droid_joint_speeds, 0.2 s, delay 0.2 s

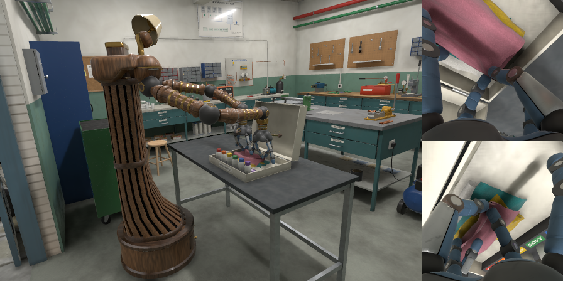R joints 50 71 -93 83 72 -85 -159, 752 -341 60, 0 0 -100, -98 -22 0, 0, tips 0 -22 177, 118 0 176, 0 -3 176, -118 0 176. L joints 3 81 -104 75 84 -74 82, 684 -144 61, 0 0 -100, -99 -15 0, 0, tips 0 1 177, 127 0 172, 0 -18 175, -118 0 176. Torso joints 363. Base. Camera 203 -1811 590, 14 96 -26, 99 -16 -5

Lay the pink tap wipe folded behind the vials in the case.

[-0.05, 0.04, -0.03, -0.06, 0.05, 0.04, 0.00, 0.76, 0.000, -0.007, -0.002, 0.005, 0.000, -0.004, 0.000, 0.012, -0.004, -0.052, 0.000, -0.043, 0.00, 0.00, 0.01, -0.06, 0.01, -0.01, -0.06, 0.77, 0.000, 0.024, 0.001, 0.000, 0.000, 0.000, 0.000, -0.007, 0.003, 0.000, 0.000, 0.000, 0.000, 0.000, 0.000, 0.00]
